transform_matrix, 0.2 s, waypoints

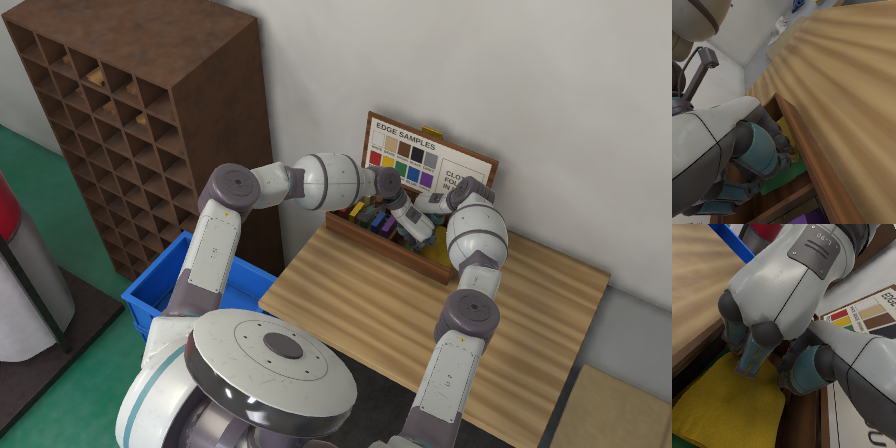R 968 116 51, 23 0 -97, 3 100 1, 0, tips 21 53 153, 29 69 153, 5 62 154. L 879 115 51, 23 1 -97, 2 100 1, 0, tips 19 -45 153, 31 -61 155, 5 -62 154. Base. Camera -220 -305 1524, 54 34 -77, 52 -85 -1
right matrix: -0.972 0.030 0.233 0.968 0.032 0.999 0.003 0.116 -0.233 0.011 -0.972 0.051; gripper: 0.000; thumb: 0.021 0.053 0.153; index: 0.029 0.069 0.153; middle: 0.005 0.062 0.154
left matrix: -0.974 0.020 0.227 0.879 0.023 1.000 0.008 0.115 -0.227 0.013 -0.974 0.051; gripper: 0.000; thumb: 0.019 -0.045 0.153; index: 0.031 -0.061 0.155; middle: 0.005 -0.062 0.154
base: 0.000 0.000 0.000

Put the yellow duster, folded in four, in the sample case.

right matrix: -0.972 0.030 0.233 0.968 0.032 0.999 0.004 0.116 -0.233 0.011 -0.972 0.051; thumb: 0.022 0.055 0.150; middle: 0.006 0.068 0.153
left matrix: -0.974 0.020 0.226 0.879 0.021 1.000 0.000 0.114 -0.226 0.005 -0.974 0.051; thumb: 0.022 -0.052 0.150; index: 0.029 -0.064 0.153; middle: 0.006 -0.068 0.153
